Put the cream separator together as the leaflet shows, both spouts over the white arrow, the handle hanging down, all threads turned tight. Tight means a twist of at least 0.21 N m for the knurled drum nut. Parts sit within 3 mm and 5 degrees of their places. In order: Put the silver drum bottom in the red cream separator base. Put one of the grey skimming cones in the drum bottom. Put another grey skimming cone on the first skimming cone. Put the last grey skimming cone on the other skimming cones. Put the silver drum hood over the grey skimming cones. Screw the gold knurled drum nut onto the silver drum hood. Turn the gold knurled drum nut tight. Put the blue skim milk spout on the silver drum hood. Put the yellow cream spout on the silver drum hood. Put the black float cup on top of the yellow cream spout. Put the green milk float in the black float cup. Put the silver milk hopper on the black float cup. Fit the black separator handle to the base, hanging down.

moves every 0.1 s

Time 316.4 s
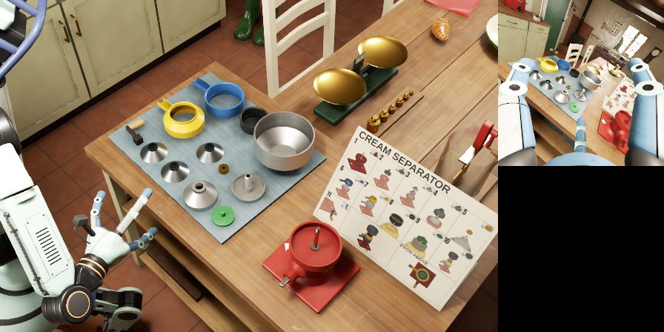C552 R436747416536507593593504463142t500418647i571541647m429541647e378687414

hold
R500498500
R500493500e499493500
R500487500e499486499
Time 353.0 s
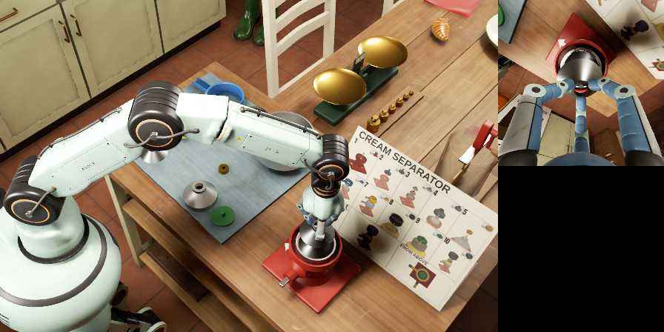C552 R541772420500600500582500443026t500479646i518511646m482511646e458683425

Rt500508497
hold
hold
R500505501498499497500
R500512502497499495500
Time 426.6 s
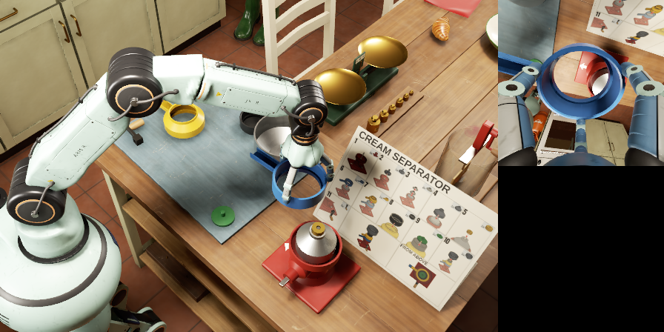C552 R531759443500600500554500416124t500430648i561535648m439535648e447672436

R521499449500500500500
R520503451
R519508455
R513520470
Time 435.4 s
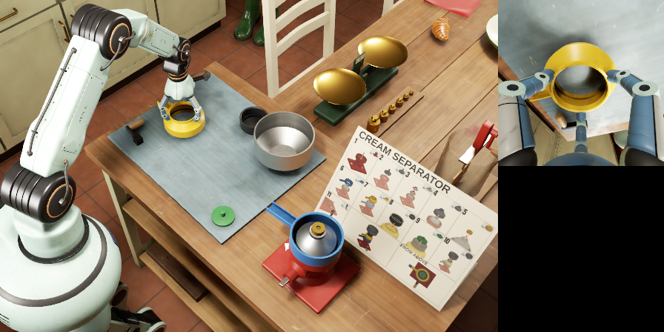C552 R446806547500600500493500400086t500448646i543525647m455526647e419684490

R506473491i478487495m524485495
R512467483t500519498i479487496m523485496
R519468473t500518498m522485496
R525471466
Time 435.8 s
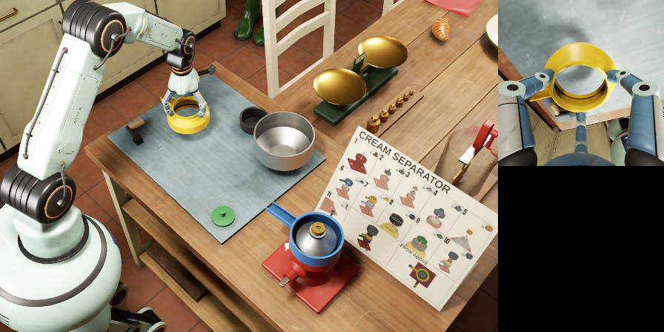C552 R453793538500600500493500400087t500448646i543525647m455526647e419676481

R528472464
R528473463
R528474461
R529476461
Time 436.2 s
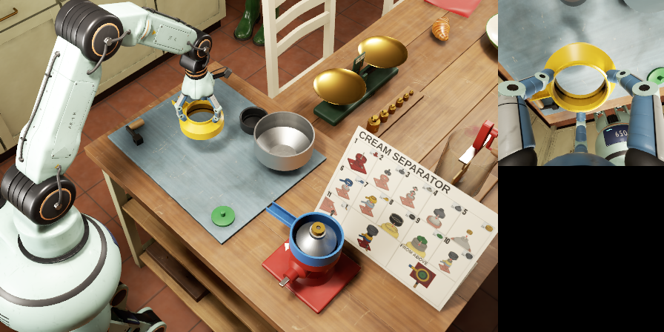C552 R465782521500600500493500400087t500448646i543525647m455526647e421667469

R530480459
R531483459
R531485458
R531486458
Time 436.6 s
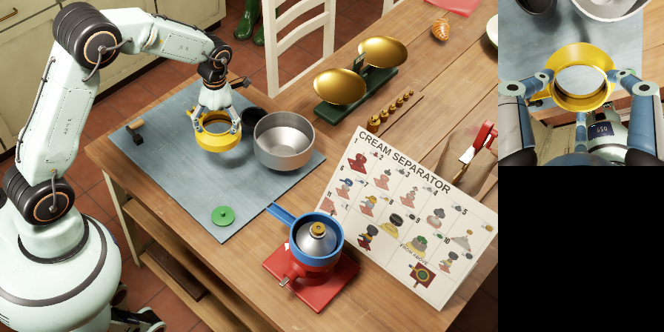C552 R477775506500600500493500400087t500448646i543525647m455526647e423663458

R531487458
R531486458
R531486459
R531487458499499500500
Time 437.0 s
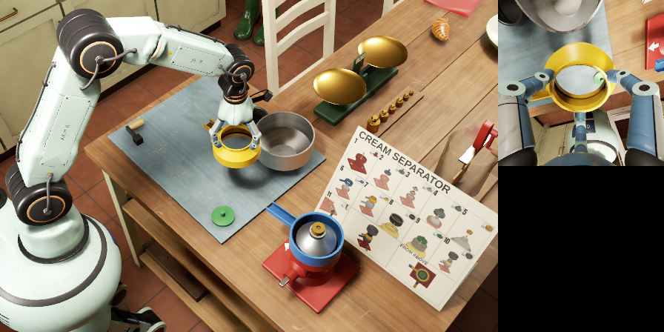C552 R492768485500600500493500400087t500448646i543525647m455526647e426661450

R531487458
R531487458
R531486458m523485495
R531486458
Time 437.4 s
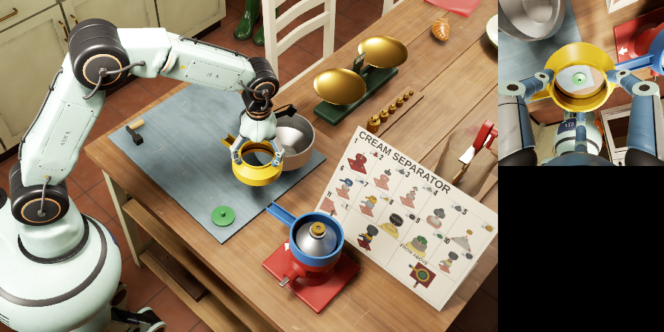C552 R506763466500600500494500400087t500448646i543525647m455526647e431662444

R530487459
R531487458
R531487458
R530489458
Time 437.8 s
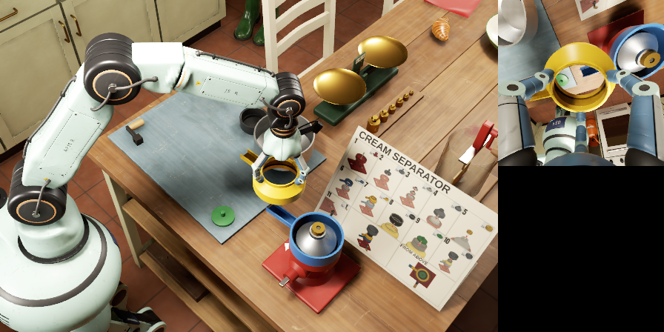C552 R520757448499600500494500400087t500448646i543525647m455526647e438665437

R532491457
R532494457
R531497458500499499500
R529501460
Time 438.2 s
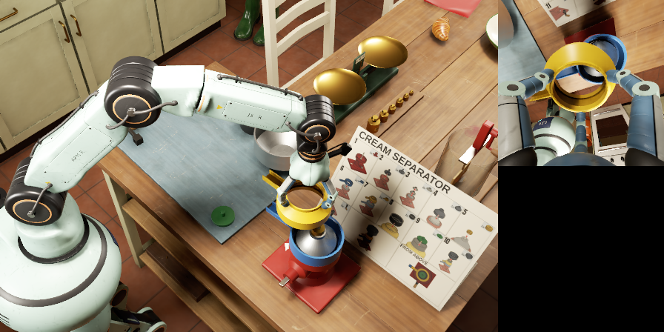C552 R534755429500600501495501400087t500448646i543525647m455526647e448672430

R524509468
R517517477
R509518489
R503514497
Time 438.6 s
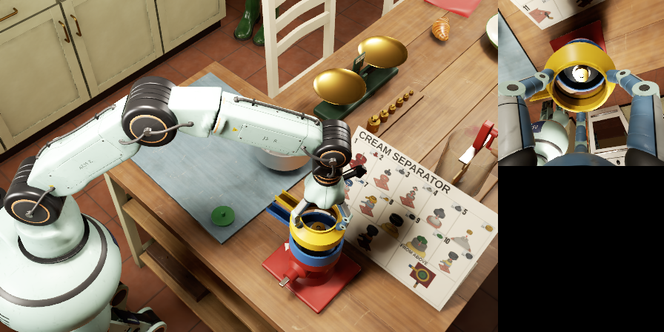C552 R541762420500600501495501400087t500448646i543525647m455526647e455680425

R500507500
Rm522484495
hold
hold
hold
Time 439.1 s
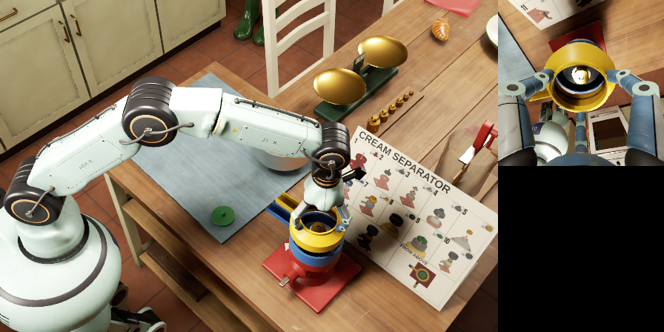C552 R541763420500600500495500400087t500448647i543525647m455526647e456680425

R501504499
R502510499499499501500
R502512499
R501511500
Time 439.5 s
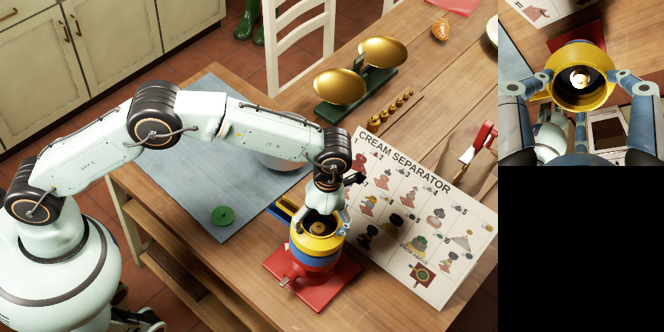C552 R541768420499600499495499400087t500448647i542525647m455526647e457682425

R500509500
R500507500
R500504500
hold
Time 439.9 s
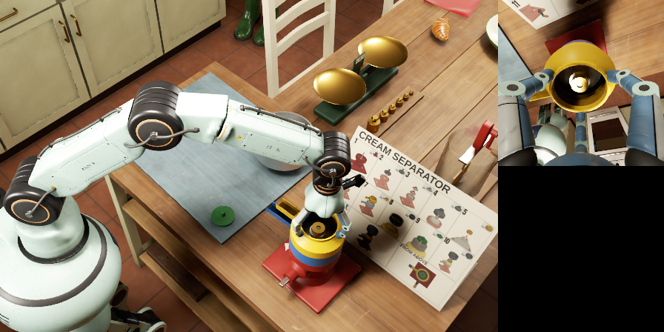C552 R541770420500600500496500400087t500448647i542525647m455526647e458683425

hold
Rt500510500i489493499m512492499
R500500500t500501500i499500500m500500501
Rt500498500i502501500m498501500
Rt500496500i504502500m497502500
Rt500490500i511506500m492505500
Rt500489500i512507500m491506500
Rt500494500i508504500m494504500
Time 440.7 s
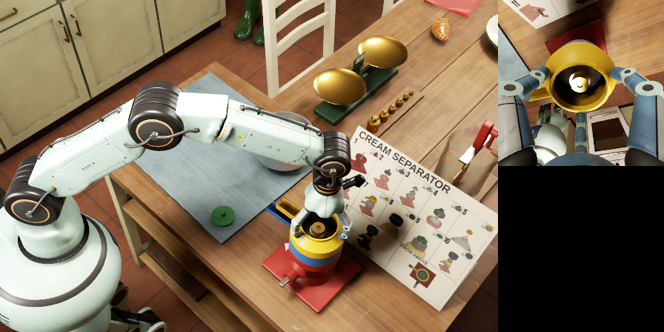C552 R541770420499600500495500400106t500438647i552530647m447530647e458683425

hold
hold
R500495501t500501500
R499488501t500502500
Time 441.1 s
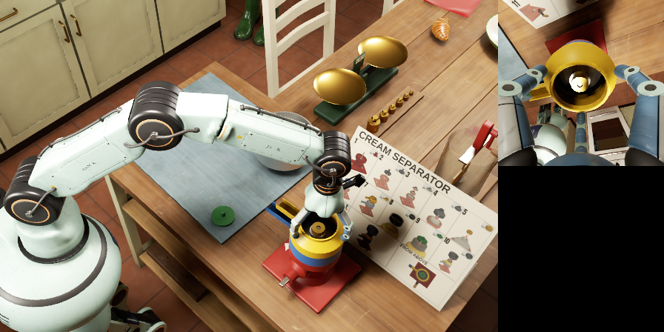C552 R541769420499600500495499400111t500437647i555532647m445532647e458683425

R497483508t500504500i498499500m502499500
R494481519500499500500t500508500i492496500m507496500
R490486533500497500500t500502500i497498500m503498500
R486495544500497500500t500506500i491495500m509495500
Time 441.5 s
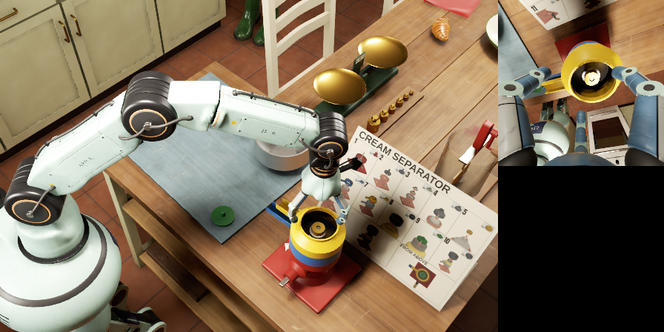C552 R539762428500600499498499400100t500443647i550529647m449529647e454678429

R485499550500497500500t500495500i504502500m497502500
R485500552501496500500
R485502551501496500500
R484504551500496500500
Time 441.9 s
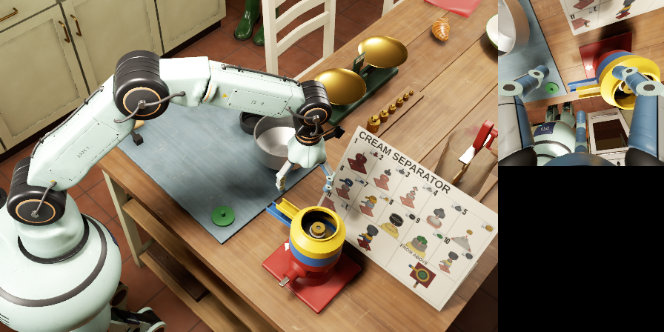C552 R532762451500600500503500400107t500438647i553531647m447531647e449675439

R484507551500497501500
R485510551501497501500
R485513549501496500500
R485515549501496500500
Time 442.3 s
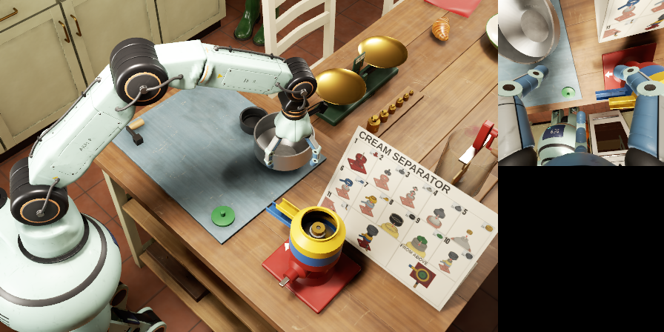C552 R525766473500600499508499400108t500438647i554531647m446531647e447675448

R484515550501496500500
R485514549500497500500
R485514550500497500500
R485514550501496500500
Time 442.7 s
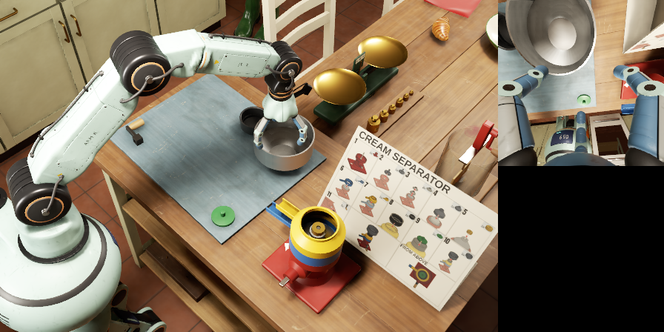C552 R518773495500600499514499401108t500438647i554531647m446531647e446679458

R485514551501496500500
R484515549501496500500
R484515550501496500500
R485514550501497500500
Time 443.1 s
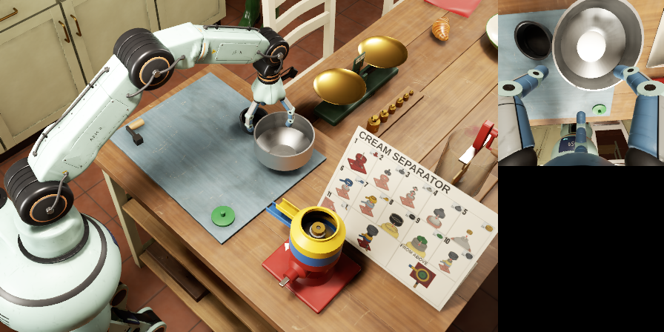C552 R511779517500600499520500402108t500438647i554531647m446531647e445686469

R485514550501497500500
R485514549501496500500
R485519547500496499500
R486525543500497499500
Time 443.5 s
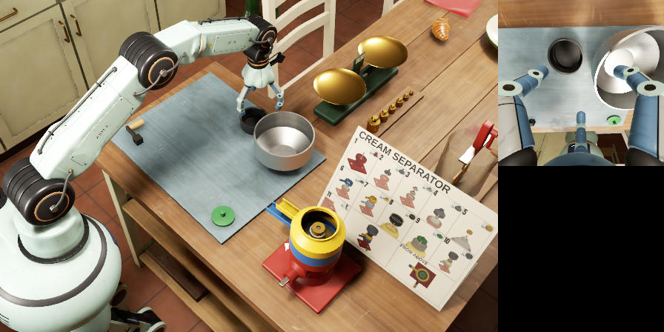C552 R505785536500600500524500403108t500438647i554531647m446531647e444698481

R491531530501498500500
R496538514
R499535504
R500523501
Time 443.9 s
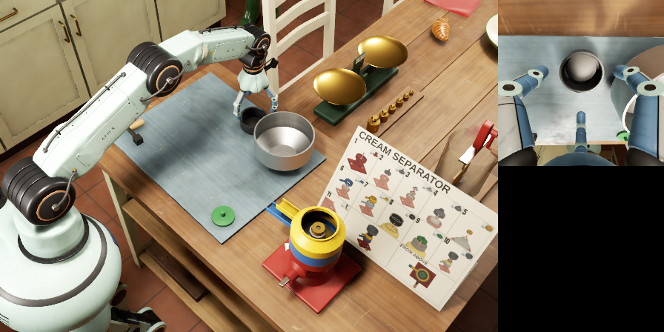C552 R502801547500600499527500404108t500438647i554531647m446531647e445710487

R500512500
hold
hold
R501500500
